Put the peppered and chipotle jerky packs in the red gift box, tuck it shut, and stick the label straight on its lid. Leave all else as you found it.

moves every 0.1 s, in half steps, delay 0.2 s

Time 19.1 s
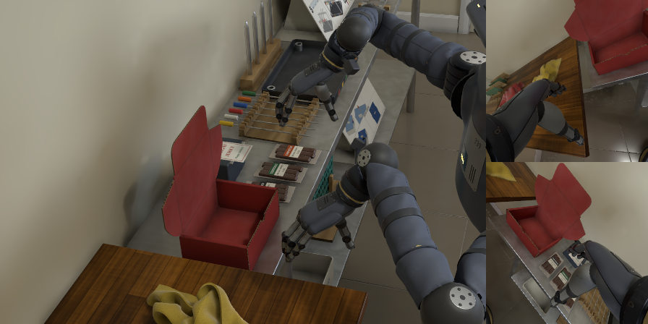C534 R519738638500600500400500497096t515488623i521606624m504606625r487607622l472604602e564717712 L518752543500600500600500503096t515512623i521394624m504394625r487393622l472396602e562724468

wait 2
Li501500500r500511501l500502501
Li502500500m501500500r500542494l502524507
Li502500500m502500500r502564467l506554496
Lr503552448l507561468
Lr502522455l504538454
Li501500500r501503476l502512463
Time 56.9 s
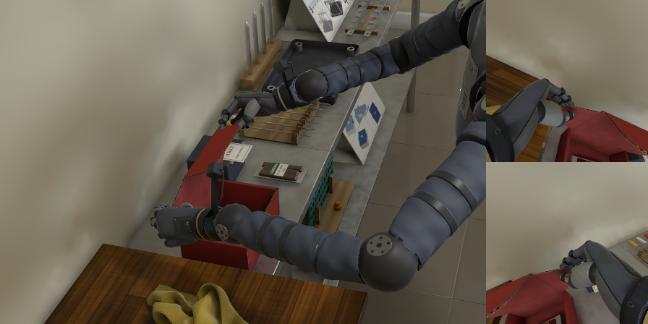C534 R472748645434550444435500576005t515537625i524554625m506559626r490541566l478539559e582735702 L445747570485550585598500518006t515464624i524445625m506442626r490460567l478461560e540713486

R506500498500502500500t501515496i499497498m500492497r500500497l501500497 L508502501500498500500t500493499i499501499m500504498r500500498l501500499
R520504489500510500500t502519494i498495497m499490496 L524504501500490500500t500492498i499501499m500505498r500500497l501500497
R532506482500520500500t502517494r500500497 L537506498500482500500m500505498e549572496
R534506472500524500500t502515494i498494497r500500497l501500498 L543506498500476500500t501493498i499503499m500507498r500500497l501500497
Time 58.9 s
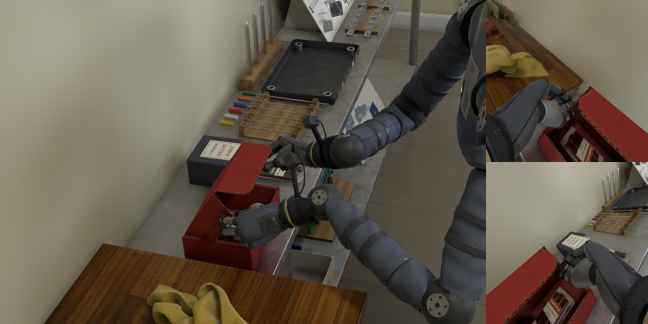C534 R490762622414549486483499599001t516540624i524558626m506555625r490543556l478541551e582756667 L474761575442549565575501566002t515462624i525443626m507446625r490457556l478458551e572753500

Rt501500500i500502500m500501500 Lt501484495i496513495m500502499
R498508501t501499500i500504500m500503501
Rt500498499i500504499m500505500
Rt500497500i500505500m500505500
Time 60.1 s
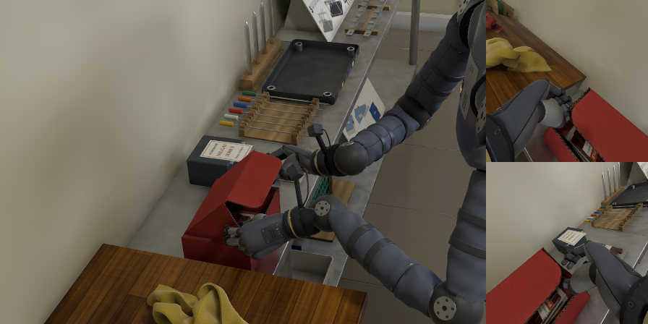C534 R492766623415550485482499598023t515528624i523565625m506566625r490540564l478540558e584757668 L475765575443549566576501565002t515463624i523445625m506447624r490457556l478458551e573753499

Rr500500502l501500501
R500500503
hold
R500500500l500499501
hold
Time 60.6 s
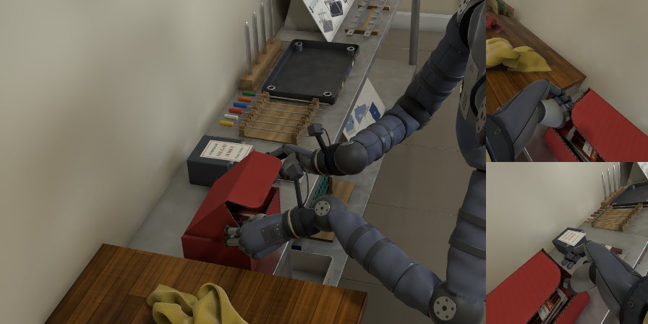C534 R492766623415550485482499598023t515528624i523565625m506566625r490540566l479539560e584757668 L475765575443549566576501565002t516462624i523445625m506447625r490457556l478458551e573753499

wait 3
Lm501500500
R497502500
hold
L498508501
hold
hold
R515500496
R532498492
R541498497e520504509
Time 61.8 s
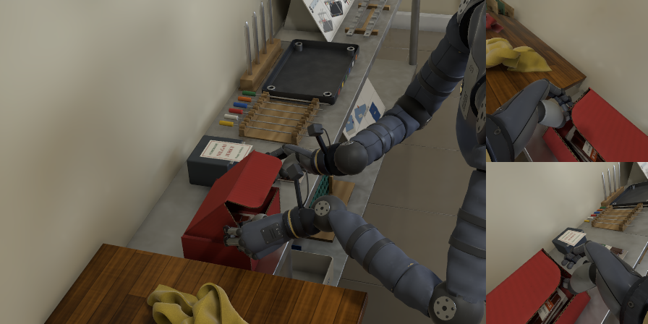C534 R492766623415550485482499598023t515528624i523565625m506566625r490540566l478539560e585757668 L475765575443549566576501565002t516462624i523445626m507446625r490457556l478458551e573753499

R543496508e525504518 Lt500484494i497514494m499500500
R544490531e548510523
R539480548500498497500t500496500i500505501m500505501e552506535 Li498513494
R520454543507488486500t500494500i500507501m500507501e514488545 Lt500485495i498512496m500506497
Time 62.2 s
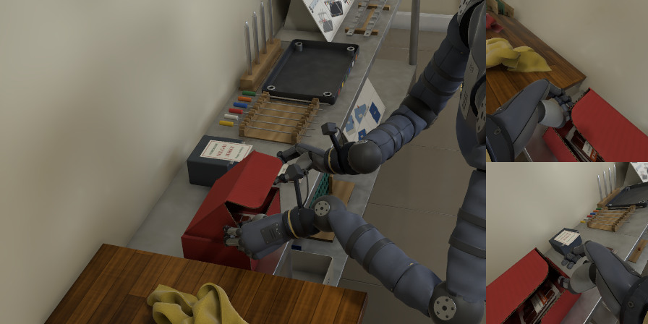C534 R501765624415550484482499598023t515528624i523565625m506566625r490540566l478539560e592759672 L475765575443549566576501565002t516462624i523445625m506446625r490457556l478458551e573753499

R496428527514474476500t500496500i500504500m500504500e470472545
R478422505520464468500t500490500i500509500m500509500e439464532
R471428487522460464500t500497500i500502500m500502500e421460514
R466440471522458461500t500490500i500510500m500509500e408456495 Lt500484494i497512495m499503498
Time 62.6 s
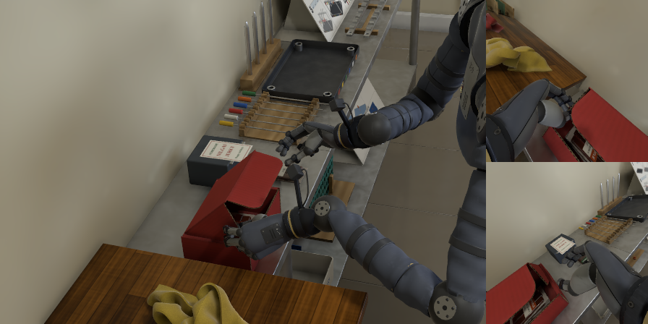C534 R505754631425562477468496595033t515523624i523571625m506571626r490540566l479539560e588754681 L475765575443549566576501565002t516463624i524445626m506447624r490457556l478458551e573753499

R460452461524456460500t500498500i500502500m500502500
R457464455524456460500t500490500i500510500m500510500
R457474448522456461500t500498500i500502500m500502500
R457484442522456461500t500490500i500510500m500510500e417440459
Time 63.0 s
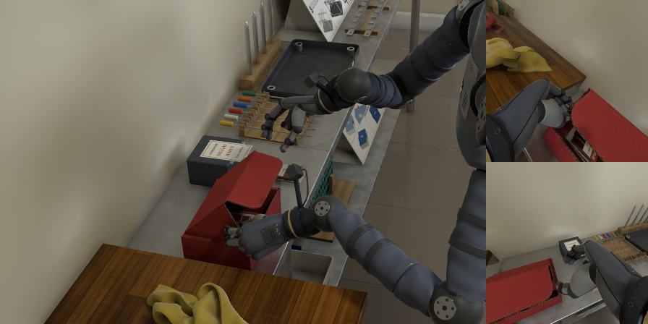C534 R498742624456585471438495578049t515515625i524579626m506579626r490540566l479539560e568744677 L475765575443549566576501565001t516463624i524445626m506448624r490457556l478458551e573753499

R455492439522458461500t500490500i500510500m500509500e415420469 Lt500488496i498509496m500502499
R455502436521458462500i500509500e419404474 Lt500496499i499503499m500501500
R457514435521458462500e428400469 Lt500501500i500499500m500499500
R461528437519462466500e442412457 Lt500502500i500498500m500498500
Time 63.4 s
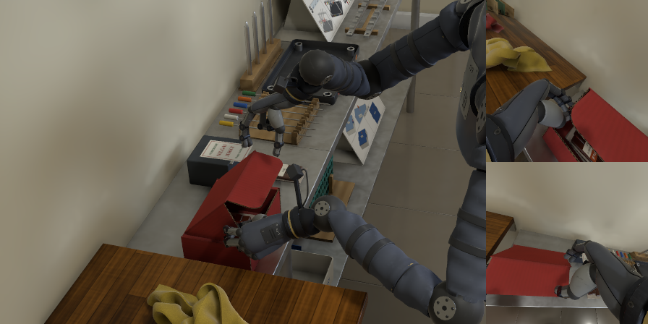C534 R490740611493597478416506554071t514504625i524590626m506589626r490540566l479539560e549727669 L475765575443549566576501565002t516463624i524445625m506448624r490457556l478458551e573753499

R467538444515470472500e461442447 L498506501t500503500i500497500m500496500
R482536468509482485500e484478464 Lt500504500i500496500m500495500
R495528491502494496500 L500500500t499508500i500490500m500490501r500502504l501502502
R501518502 L502498499t499506500i500492500m500491501r500501504l501503503
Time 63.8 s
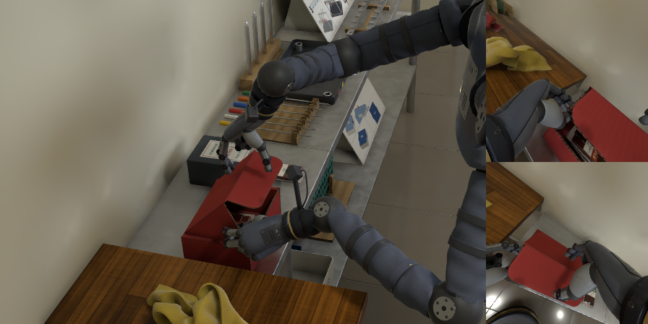C534 R483746599521598493408522532076t515501625i524592626m506592626r490540566l479539560e540713660 L474766575444550566576500565008t516466624i524442626m506445624r490457556l478458551e573753499

L503498497i500495500m501493501r500502507l500501504
L515498493t500501500l500501503
L530498486i500501500r500500504
Rm500500499 L535496476r500500502l501500502
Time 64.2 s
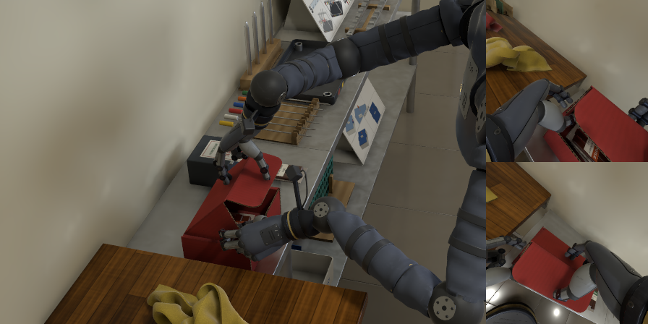C534 R483748599521598493408522531076t514501625i524592626m507592626r490540566l479539560e541714660 L475766574444550566576500565023t515472624i524434626m506435625r490459561l478460555e574752498

Ri500499499 L530494467r500500502l501500502
L517490452r500500502e519472451
L504486439l500500502e513462443
L500490459r500500501
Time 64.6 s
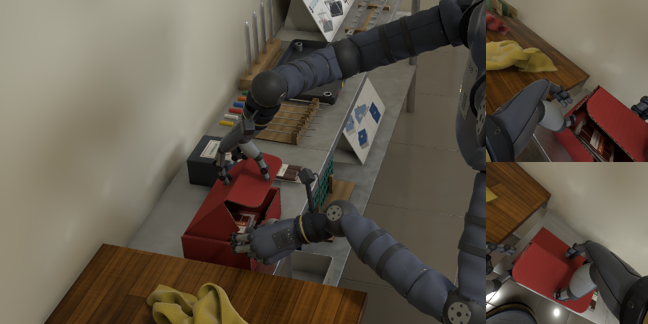C534 R483749599521598493408522531077t514501625i524593625m506593625r490540566l479539560e541714660 L482765568444550566576500565023t515472624i524435626m506435625r490459565l479461557e579749489

Rm500499501 L500494487l500500502
hold
Ri500499501
R502502499501500502500t501503500i500497501 L499498496
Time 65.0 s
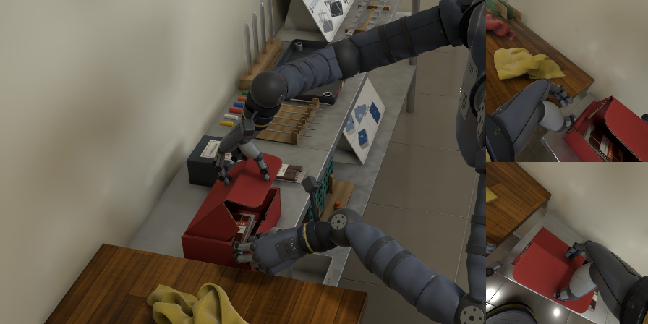C534 R483749599521598493408522532076t514501625i524592625m507593625r490540566l479539560e541714660 L482763561444550566576500565023t515472624i524435626m506435625r490459566l478461559e580746485

R504510499505500512500t501504500 L494484477
R508516501509502524500i500499500 L488470461
R508520501510502531500t500504500 L486462455
R506520501510500534500t500504500 L484462456e491458461
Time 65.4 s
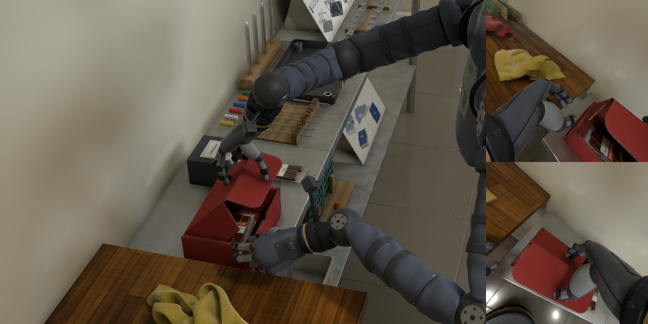C534 R483750599515599496407515532073t515503625i524591625m506592625r490540566l479539560e542716661 L481761557444550566576500565023t515472624i524435626m506435625r490459566l478461560e580742481

R506520501512500534500t500504500m500501500 L488476473e492470475
R503520500514500535500t500499500i500499500m500499500
R503518500512500537500t500506500i500496500m500496500r500500499l500501499
R503518500512500537500r500500498l500501498
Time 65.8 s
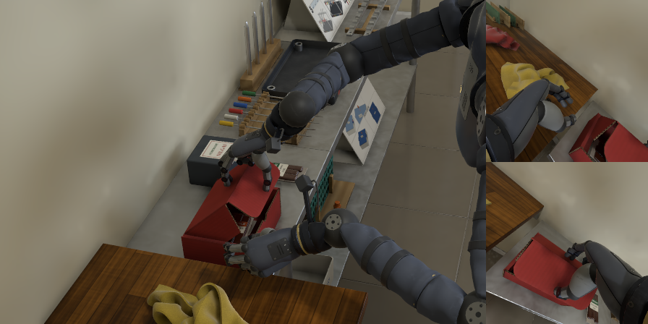C534 R483754599489599504406488533069t515507624i524591625m506592625r490540566l479539560e544720664 L478754550444550566576500565023t515472624i524435626m506435625r490459566l478461560e579736476

R501518502512500537500t500507500i500496500m500496500
R498518501511500535500t500506500i500495500m500495500r500500498l501500498 L500500500
R503522500510500528500t500505500i500495500e505510496
R509522498508500522500t500505499i500495500m500495499
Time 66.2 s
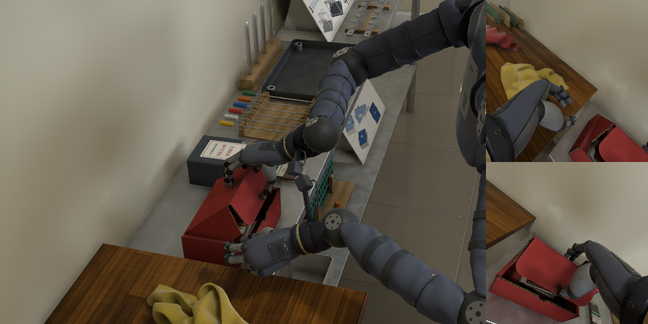C534 R483757599463592513413461530060t516512624i524586625m506588625r490540564l478540558e546723664 L478754550444550566576500565023t515472624i524435626m506435625r490459566l478461560e579736476

R504514499t500505499i500495500
R500506500501500504500t500505500i500495500m500496500
Rt500506500i500495500
hold
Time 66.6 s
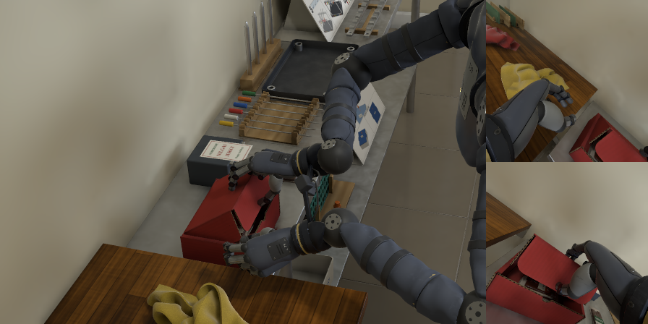C534 R484760599451586517419448528054t515515624i524584625m506584625r490540563l479539557e546725663 L478754550444550566576500565023t515472624i524435626m506435625r490459566l478461560e579736476

hold
hold
R503514500502500506500
R506526498503500510500
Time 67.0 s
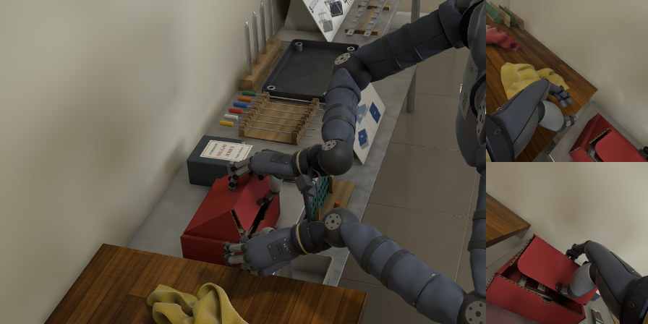C534 R484760599451585517419448528053t515515624i524583625m506584625r490540563l479539557e546725663 L478754550444550566576500565023t515472624i524435626m506435625r490459566l478461560e579736476

R510532497505500512500
R510532497503500510500t500504500
R510524497499500496500t500501500i500499500m500499500
R510516497492500478500t500499500i500501500m500501500e500500503
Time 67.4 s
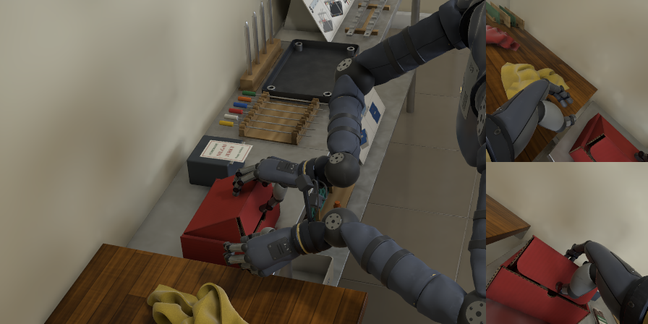C534 R486765598444580519424440526052t515516624i524582625m506583625r490540563l479539557e548728661 L478754550444550566576500565023t515472624i524435626m506435625r490459566l478461560e579736476

R510512497490500469500t500497500i500503500m500503500e498496507
R509512498490500469500e499498506
R506512498490500469500e501498504
R504510499489500468500e501498504
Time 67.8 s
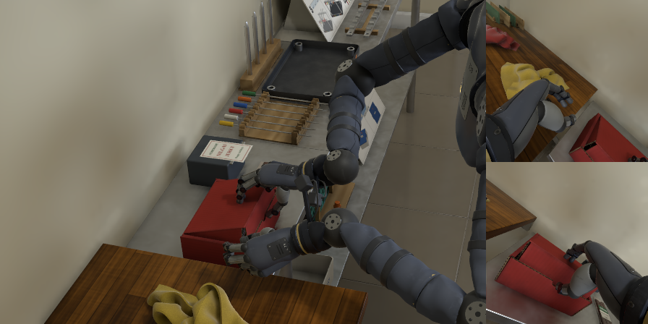C534 R488768597460591514414458530057t515514624i524585625m507586625r490540563l479539557e548728662 L478754550444550566576500565023t515472624i524435626m506435625r490459566l478461560e579736476

R503510500488500466500e498498504
R500512500489500468500
R498510501490500472500m500496500
R500510500491500474500i500498500
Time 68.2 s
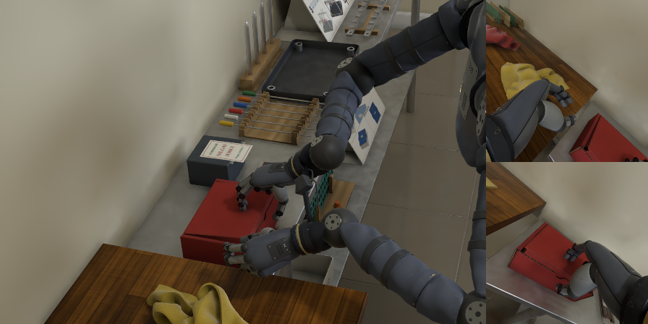C534 R490771597483598506407482532059t515513624i524585625m507588625r490540563l479539557e548728663 L478755550444550566576500565023t515472624i524435626m506435625r490459566l478461560e579736476

R500508500495500481500m500496500
R497508500497500490500m500496500
R500508500498500494500
hold
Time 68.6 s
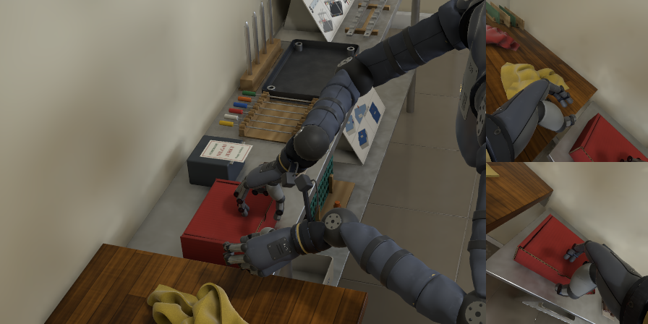C534 R490772597497600502406497533057t515513624i524584625m506586625r490540563l479539557e548727662 L478754550444550566576500565023t515472624i524435626m506435625r490459566l478461560e579736476

Rm500496501
hold
R502506506500500500500t500501500i500495500m500494501r500500503l500500503 L498500501498504501500t500499500i500501500
R507486533505500512500 L489494515487524506500
R509464565510500528500t500504500i500495500m500491500 L476488528473546512500i500501500
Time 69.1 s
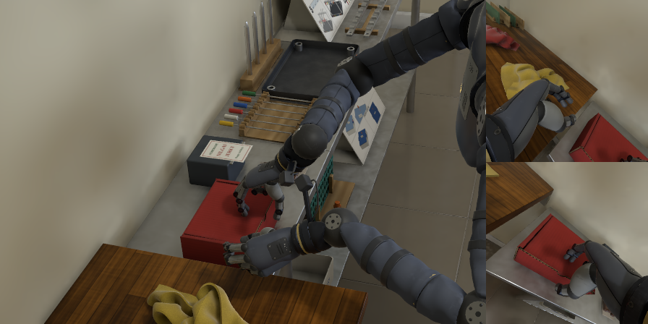C534 R490772597497600501406497533057t515513624i524584625m506586625r490540563l479539557e548727663 L478754550444550566577500564023t515472624i524435626m506435625r490459566l478461560e579736476

R509460589513500541500t500504500i500495500m500494499e520486584 L472488536466556515500t500495499i500503499m500502500r500500499l501500499
R512474599515500547500t500504500i500495500m500494499e531486591 L474490537466558515500t500498500i500501500r500501500l501500500
R512488602516500551500t500504500i500495500m500495500e541494588 L475494536466560515500t500497499i500503499
R509500599516500551500t500507500i500495500m500495500e548500577 L476496533467558514500t500500501i500501500m500501500e428426497
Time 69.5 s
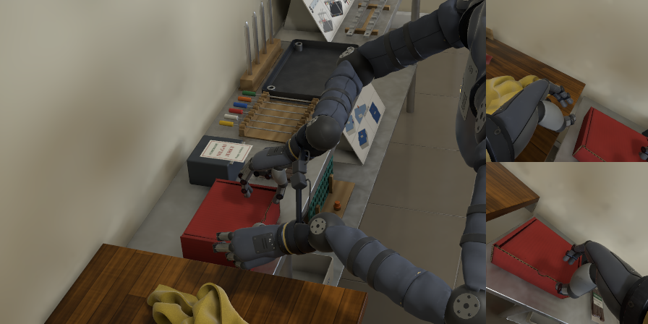C534 R491765612474596510409472531045t515517624i524577625m506577625r490540566l479539560e553725680 L474753557463560571593518533019t515470624i524437625m506436625r490459566l479461559e568724471

R505508581514500543500t500509500i500495500m500495500e543502558 L478498526472548513500t500497500i500502500m500501500r500500499e437436505
R504512564512500534500t500504500i500495500m500495500e533502540 L482498522478538511500t500493498i499503499m500503499r500500497l500500498e445438509
R505514556510500531500t500504500i500495500m500495500e528504531 L487498521481534508500t500501500i500499500m500500501r500499500l500499500e445432512
R504512549509500526500t500506498i500496499m500497499r500500499l500500499 L490498519482530507500t500502500i500499500m500500501l500500501e446428516
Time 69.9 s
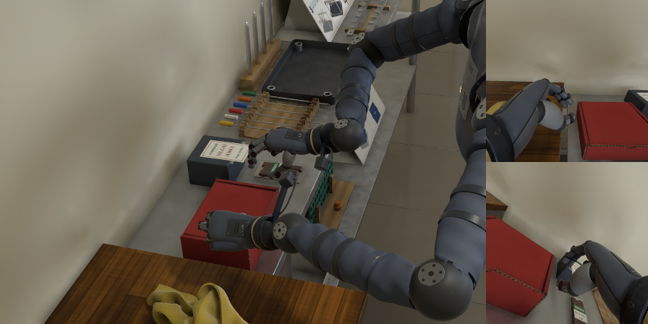C534 R492765632444580520424440526031t515524625i524571625m506571625r490540566l479539560e562726693 L470753563484573566595531490015t515468624i524439625m506437625r490460566l479461560e554710472

R499510537507500521500t500502500i500499500m500499500r499500500 L491498515487522506500r500500502l500500501e454428517
R497510528506500516500t500510498i499495499m500495499r500500498l500500498 L489500506489514506500e470454517
R500510526506500513500t499499501i500500501m500499501r500500501l500500501 L491500505490512503500e488496510
R500510526505500512500t500504500i500498500m500498500r501500500l501500500 L496502508491514502500
